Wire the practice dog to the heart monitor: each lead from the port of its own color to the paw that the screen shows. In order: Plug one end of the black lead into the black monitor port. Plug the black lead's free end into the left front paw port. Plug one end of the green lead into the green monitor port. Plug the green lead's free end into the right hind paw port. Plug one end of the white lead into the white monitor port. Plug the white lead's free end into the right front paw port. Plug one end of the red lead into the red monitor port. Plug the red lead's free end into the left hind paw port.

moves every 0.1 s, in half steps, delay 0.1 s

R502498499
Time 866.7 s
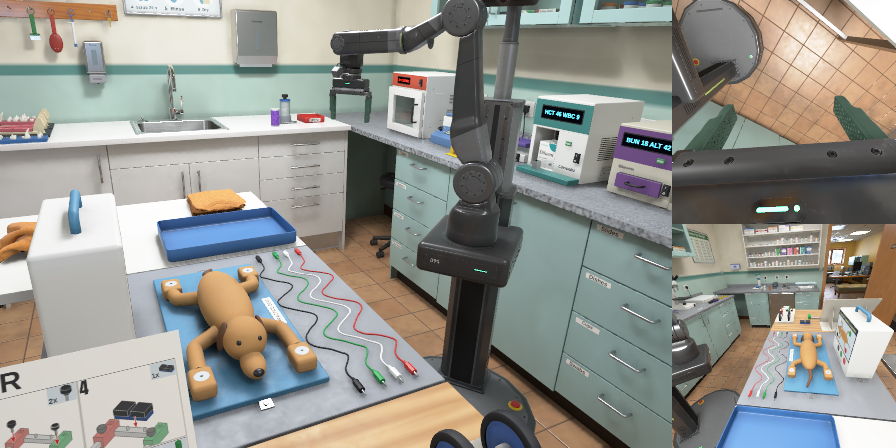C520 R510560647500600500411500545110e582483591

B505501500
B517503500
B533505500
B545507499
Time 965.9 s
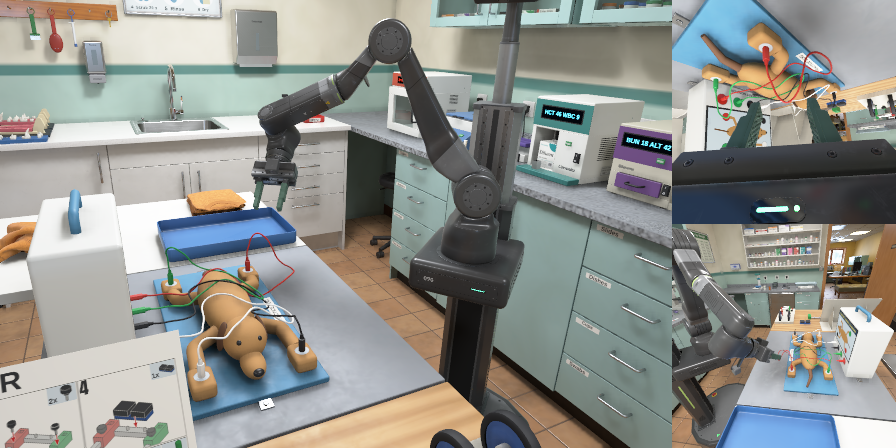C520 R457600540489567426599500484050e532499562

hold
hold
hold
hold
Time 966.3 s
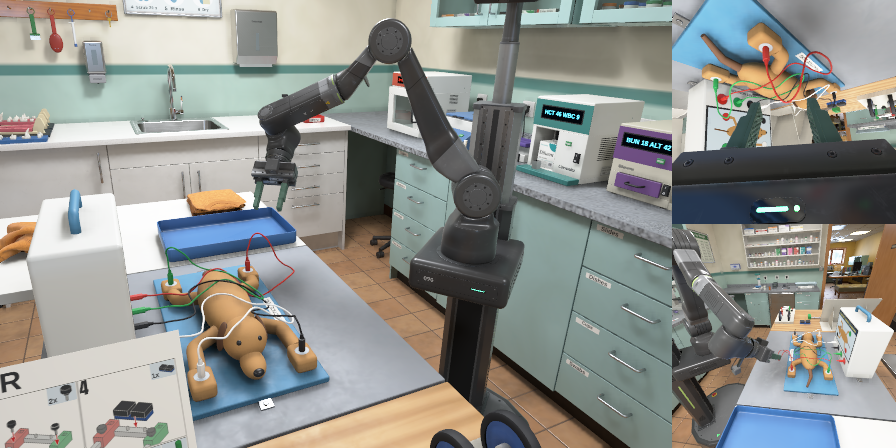C520 R457600540489567426599500484050e532499562

done
